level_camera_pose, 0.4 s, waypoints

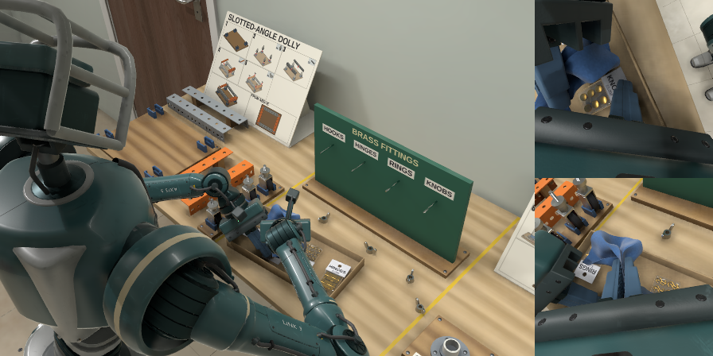R -14 987 965, 3 62 78, 100 -1 -3, 5. L -68 1034 926, 51 77 -38, -86 45 -23, 0. Base. Camera 1058, -4 65 76, 100 6 0
R497747491503562578600499497005 L483758482551577462414545477000 B500500500

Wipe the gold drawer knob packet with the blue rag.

R502735482512562577599499486006
